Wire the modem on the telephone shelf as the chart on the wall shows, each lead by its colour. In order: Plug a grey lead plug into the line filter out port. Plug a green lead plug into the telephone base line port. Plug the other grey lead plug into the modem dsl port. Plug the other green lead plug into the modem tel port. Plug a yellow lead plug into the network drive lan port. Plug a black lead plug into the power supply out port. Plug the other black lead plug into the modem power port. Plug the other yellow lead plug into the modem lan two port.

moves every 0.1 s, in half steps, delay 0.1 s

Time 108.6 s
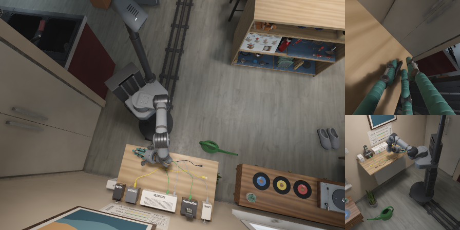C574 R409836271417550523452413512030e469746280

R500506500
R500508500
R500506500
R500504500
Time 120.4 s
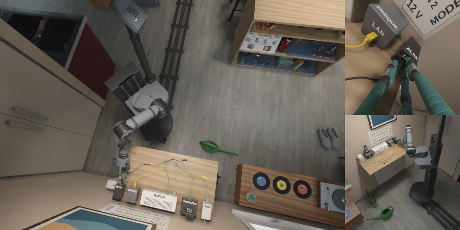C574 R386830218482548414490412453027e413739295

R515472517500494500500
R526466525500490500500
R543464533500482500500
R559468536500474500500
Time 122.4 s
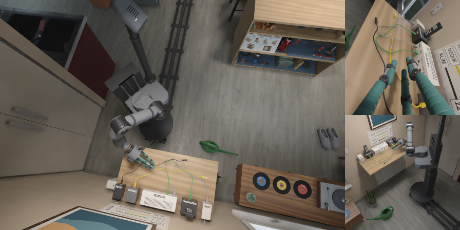C574 R446818244569549447539413471031e413728300

R566504518500464500500
R567506516500464500500e529514472
R568508515500462500500
R570510516500464500500
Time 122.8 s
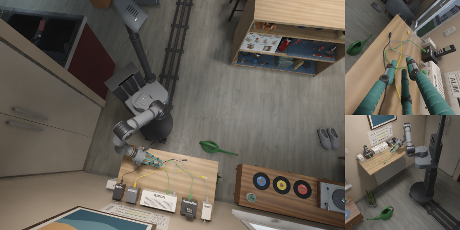C574 R460819248581549468546413483031e418730293

R570512514500466500500
R570514514500468500500
R568518515500472500500
R566522515499476501500
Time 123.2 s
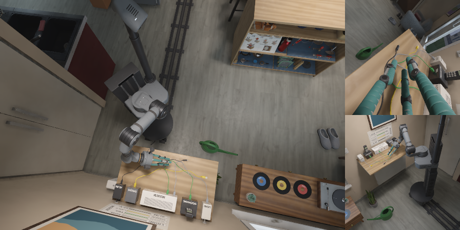C574 R475822251586549489549413495030e425734284

R557524512499482501500
R547526509500488500500
R537526505500494500500
R528522502500496500500
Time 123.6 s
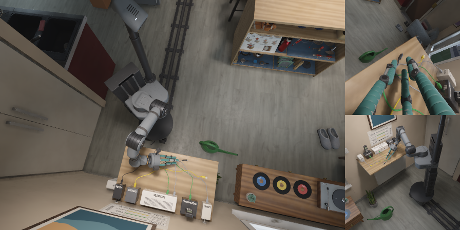C574 R487828254587550500550413501031e433738279

R518516501
R508510500
R503506500
hold
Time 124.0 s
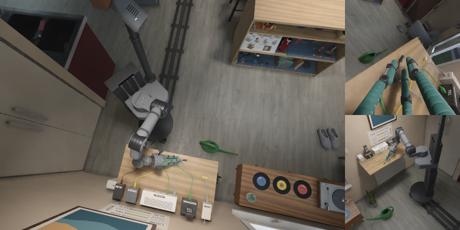C574 R490831254587550501550413502031e435741277

hold
hold
R506500500500500500495
R514500500500502500500
R525500499
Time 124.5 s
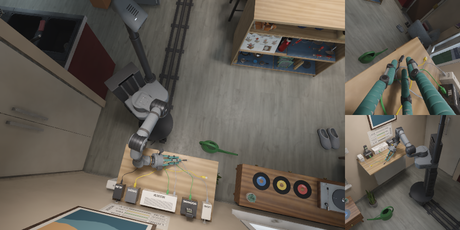C574 R491831254587550501550413502028e436741277

R534500499501502501500
R537504499503504500500
R535508500
R525514499500502500500
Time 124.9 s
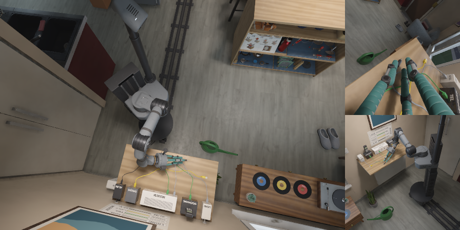C574 R498832254587550500550413499026e440741277

R517518500
R507518498
R501516499
R499512499
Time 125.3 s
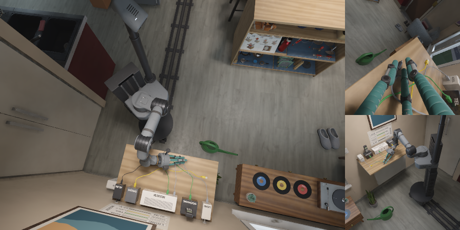C574 R501835254587550500550413499025e443744276

R500508500500500500475
R500508500
R500508500
hold
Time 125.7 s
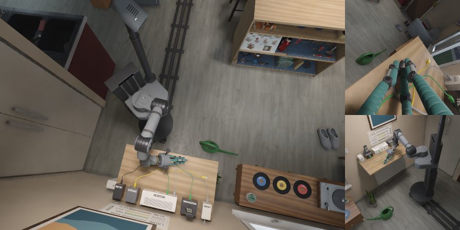C574 R501837254587550500550413499017e443746275

hold
hold
hold
hold
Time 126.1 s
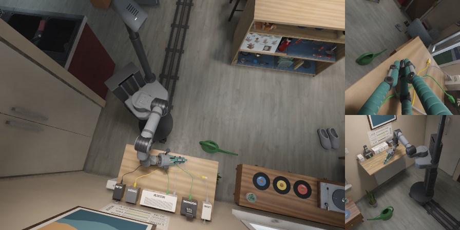C574 R501837254587550500550413499015e443746275

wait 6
R501494499500502500500
R501482499500504500500
R497464500500508500500
R494452500500516500500e504456542
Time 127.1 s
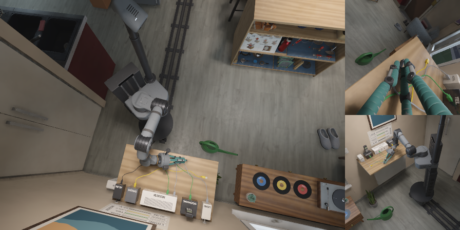C574 R501835254587550498550413498015e443744276

R493448499500524500500e503452552
R493446499499528499500
R487450496499532499500
R486454495500534500500
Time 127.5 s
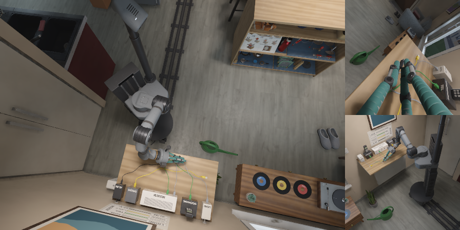C574 R499824253585550481549413490015e444733286

R486458495501536499500
R484462496500536500500
R481464493500536500500
R480466492500536500500
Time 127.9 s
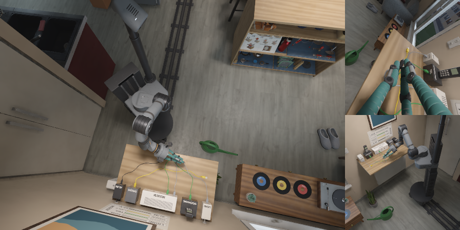C574 R496815252576550459544413477015e445723299

R479468491499536499500
R479468491499536499500e526472563
R474470489500538500500e530476570
R471472490500538500500e530476564
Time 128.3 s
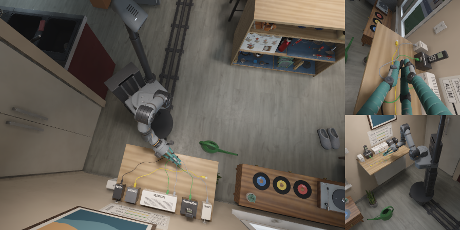C574 R491808250563550440536413466015e450716311

R468474487500538500500e529478557
R465474481500538500500e528480554
R463476481500536500500e524484547
R457480481499538501500e522490543
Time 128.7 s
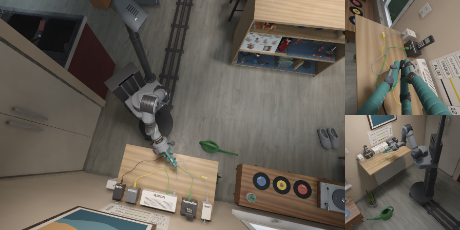C574 R484802247544550425525413457015e456712324

R453484477499538501500e519496538
R450488475500538500500e518496522
R444494469500538500500
R438504464500538500500
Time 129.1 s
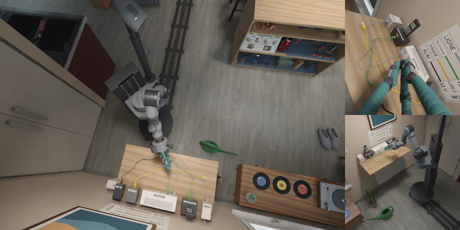C574 R473799242522550416512413452015e460710331

R428520457500536500500
R421534453499534501500
R421548450499528501500
R425560451500522500500
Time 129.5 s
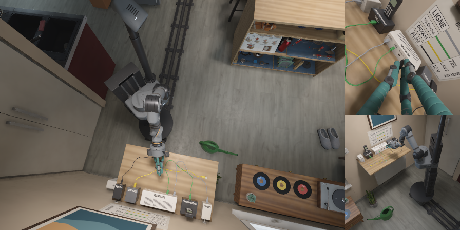C574 R458804233500550413500413450015e461713324

R432568455500516500500
R441568458499512501500
R451562465499510501500
R459558467500510500500
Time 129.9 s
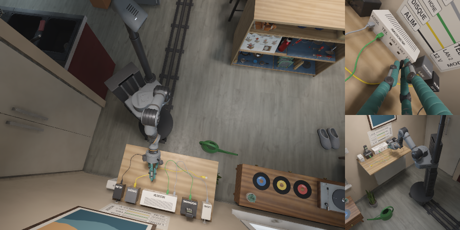C574 R444818224489550414494413451015e456725309

R468550470500508500500
R475542471500506500500
R481530471
R486520474500502500500
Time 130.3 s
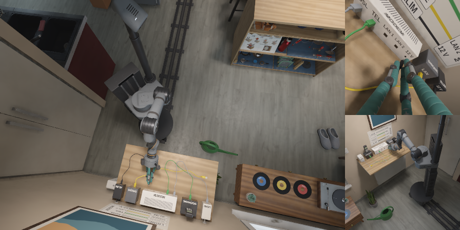C574 R437829217484550415491413451015e453735300

R491510480
R495504487
R500500494
hold
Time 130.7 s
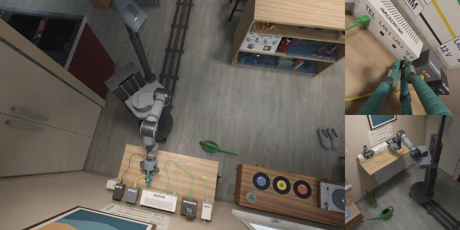C574 R436831213484550415491413451015e452738296

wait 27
R499500499
R498502496500502500500
R500502492
R498502490500502500500
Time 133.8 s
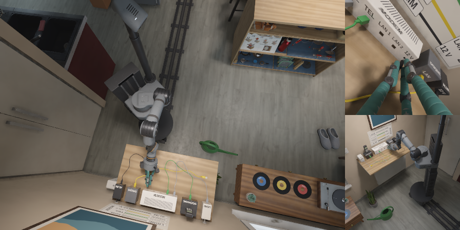C574 R436831213483550415491413451015e452738296

R497500492
R498500493
R498500493
R500500492
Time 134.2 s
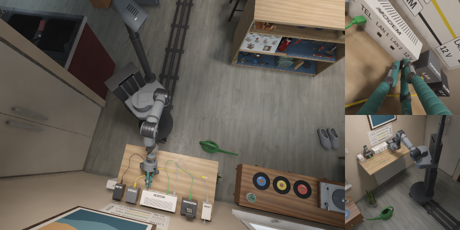C574 R435831211483550415490413451015e452739295

R500500492
R498500490
R497498489
R498498487497500500500
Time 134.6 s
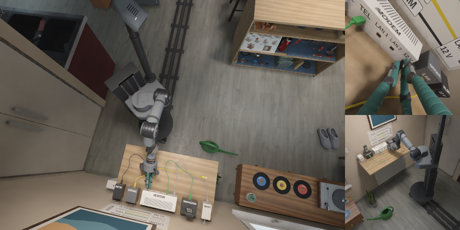C574 R435831210483550415490413451016e452739294

R497498483
R497498483
R497496480
R497496477
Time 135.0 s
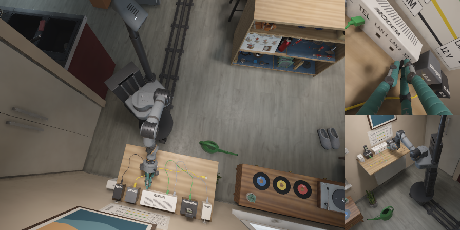C574 R435831210483550415490414451016e452739294

R495496476494500500500
R495496476
R494494475
R494492472494498503500
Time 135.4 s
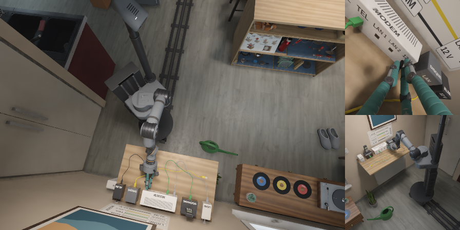C574 R435831208483550415489414451016e452740293

R492492468
R500504494501500499500
hold
hold
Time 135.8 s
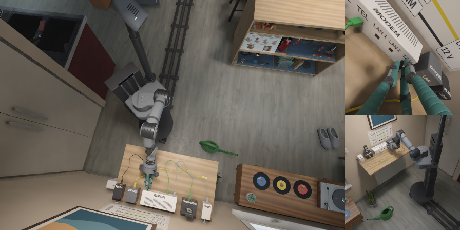C574 R435831208483552416489414450016e452739293

hold
hold
hold
R497502494499500501500
hold
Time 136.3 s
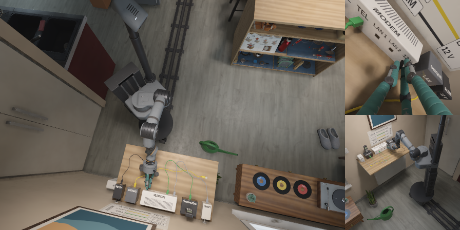C574 R435831208483551416489414450015e452739293

R500502497
R500502503
hold
hold
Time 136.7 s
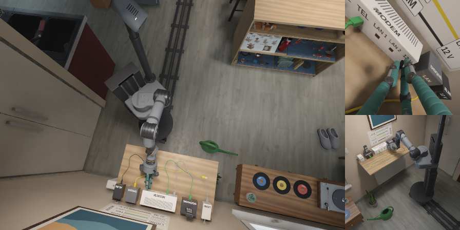C574 R435831208483551415489414451015e452739293

R500502503
R500502503501500499511
hold
R500502500
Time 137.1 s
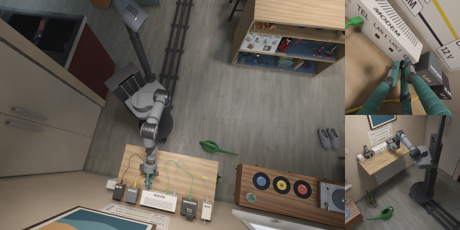C574 R435831208483550415489414451016e452739293

hold
hold
hold
hold
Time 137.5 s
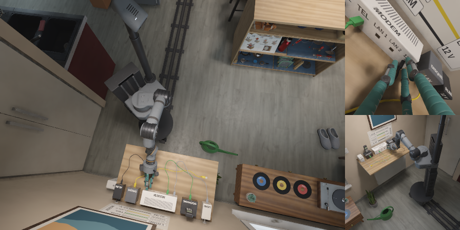C574 R435831208483551416489414450026e452739293

hold
R500492503
R503484508
R515472517500496500500
R526464522499492501500
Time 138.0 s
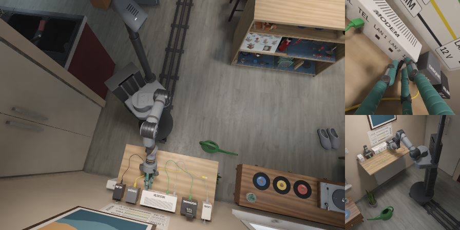C574 R435829210484551416489414450026e452738294

R543460527499482501500
R559464528500474500500
R569472526500468500500
R573482522500464500500
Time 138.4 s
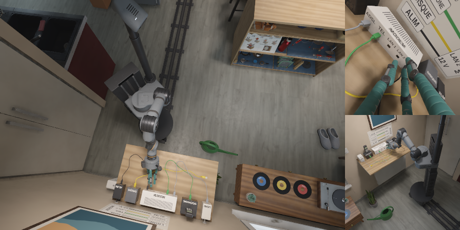C574 R446821215496550414497414450026e453730301

R571488518500462500500
R570492516500462500500
R568496515500462500500
R570498514500460500500
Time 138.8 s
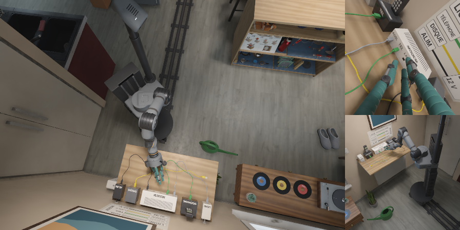C574 R461818220519550416511414451026e452727304

R568500512501460499500
R567500511501462499500
R568502509500462500500
R568502509500462500500
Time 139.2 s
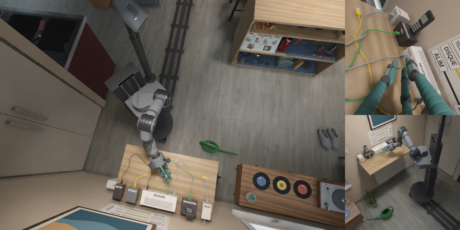C574 R475818222541551424524414455026e451726302

R567502508500460500500
R565504509499460499500
R567506508499462499500
R567506508500462500500
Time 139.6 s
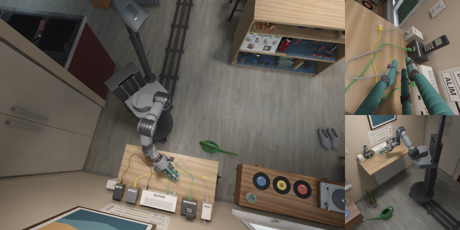C574 R490819225561550439535413464026e451728296

R568506506500462500500e515518467
R569508505501464499500e516526466
R571510506501466499500
R568514506500468500500
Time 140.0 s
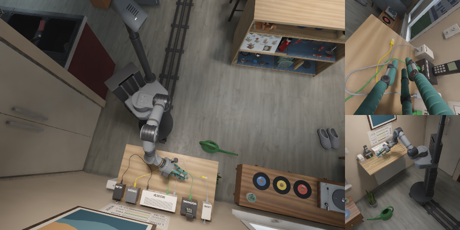C574 R505820226575550458544414475026e453732288

R568520504499470499500
R565524501499474499500
R557526501500482500500
R547526500500490500500
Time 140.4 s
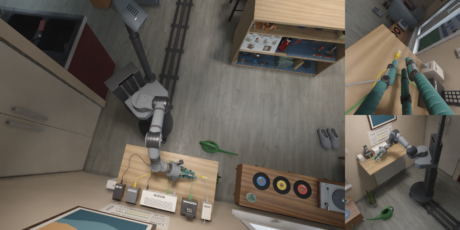C574 R519825227583550475548413485026e459738280

R537524499499494499500
R527522498
R515518495
R511512497
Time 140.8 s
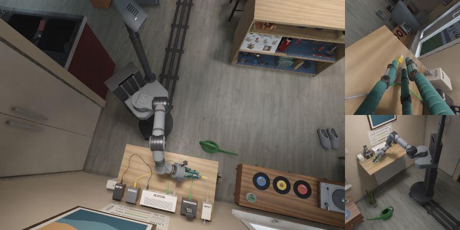C574 R526830227584550478548413487026e463744276

hold
hold
hold
R504498498500498500500
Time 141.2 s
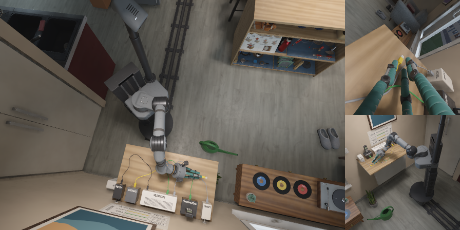C574 R527831226584550478548413487026e464745276

R513496495
R522494491500496500500
R532494489
R538500489500498500500
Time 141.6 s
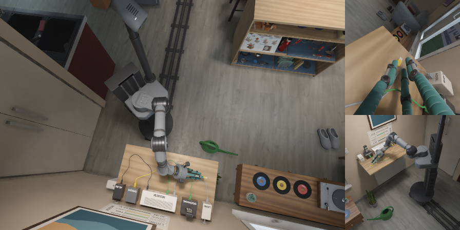C574 R531830225584550480548413488026e466746275

R541508489e525518496
R529520492e520524499
R517528497500500500500e513530498
R500526500
